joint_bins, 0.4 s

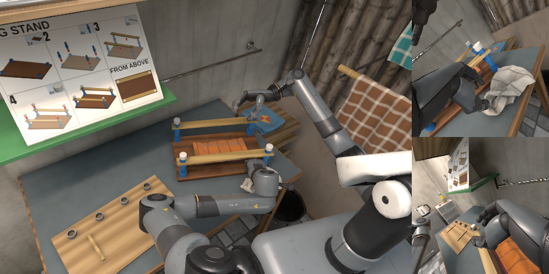R joints 55 33 -16 67 109 -86 4, 626 -68 1093, -59 64 -49, 70 71 8, 36, tips 17 21 124, 26 73 125, 6 73 125, -15 73 121. L joints 54 28 -85 110 5 -78 90, 495 -106 874, 21 -5 -98, -95 24 -21, 38, tips 17 -20 123, 26 -74 125, 6 -74 124, -15 -74 121. Torso joints 659. Base. Camera -51 303 1730, 66 -23 -71, -27 -96 7

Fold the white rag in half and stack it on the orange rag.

128 128 128 128 128 128 128 95 128 128 128 128 128 128 128 128 128 128 128 128 122 119 119 104 118 143 136 101 128 128 128 128 128 128 128 128 128 128 128 128 128 128 128 128
